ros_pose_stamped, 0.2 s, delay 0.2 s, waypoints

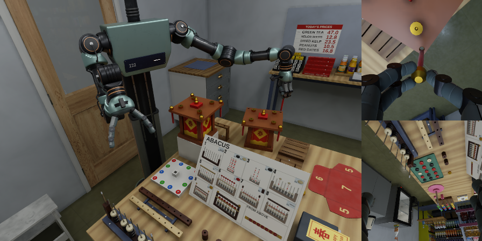R 541 -238 398, 56 0 -83, 0 100 0, 126, tips 0 -75 146, 12 74 147, -12 74 147. L 511 649 287, 7 9 -99, -91 40 -2, 11, tips 0 13 145, 12 -15 146, -12 -15 146. Base. Camera 1142 -350 795, -76 39 -52, 50 86 -8
right_pose: {position: {x: 0.5411, y: -0.2379, z: 0.3981}, orientation: {x: 0.000, y: 0.955, z: -0.001, w: 0.295}}
right_gripper: {position: 0.1261}
right_thumb: {thumb_x: 0.0000, thumb_y: -0.0749, thumb_z: 0.1456}
right_index: {index_x: 0.0115, index_y: 0.0737, index_z: 0.1467}
right_middle: {middle_x: -0.0115, middle_y: 0.0737, middle_z: 0.1467}
left_pose: {position: {x: 0.5110, y: 0.6494, z: 0.2874}, orientation: {x: -0.546, y: 0.836, z: 0.020, w: 0.054}}
left_gripper: {position: 0.0111}
left_thumb: {thumb_x: 0.0000, thumb_y: 0.0133, thumb_z: 0.1448}
left_index: {index_x: 0.0115, index_y: -0.0147, index_z: 0.1460}
left_middle: {middle_x: -0.0115, middle_y: -0.0151, middle_z: 0.1462}
base: {forward: 0.0000, left: 0.0000, turn_left: 0.000}

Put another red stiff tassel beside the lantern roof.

right_pose: {position: {x: 0.5405, y: -0.2381, z: 0.3983}, orientation: {x: 0.000, y: 0.955, z: -0.001, w: 0.296}}
right_index: {index_x: 0.0115, index_y: 0.0736, index_z: 0.1468}
right_middle: {middle_x: -0.0115, middle_y: 0.0736, middle_z: 0.1468}
left_pose: {position: {x: 0.5100, y: 0.6499, z: 0.2460}, orientation: {x: -0.550, y: 0.833, z: 0.020, w: 0.053}}
left_gripper: {position: 0.0000}
left_thumb: {thumb_x: 0.0000, thumb_y: 0.0023, thumb_z: 0.1408}
left_index: {index_x: 0.0115, index_y: -0.0053, index_z: 0.1425}
left_middle: {middle_x: -0.0115, middle_y: -0.0041, middle_z: 0.1422}
base: {forward: 0.0001, left: -0.0009, turn_left: 0.000}
